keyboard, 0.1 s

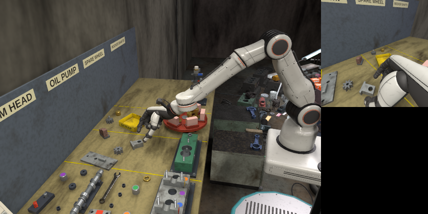R -114 667 1017, -54 81 -24, -40 0 92, 43, tips 21 22 177, 21 110 178, 9 62 105, -14 57 94, -30 56 84. Camera 737, -2 46 89, 100 4 0

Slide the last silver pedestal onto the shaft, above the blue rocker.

> a5 f6 x13 thumb 0 3 0 index 0 -4 0
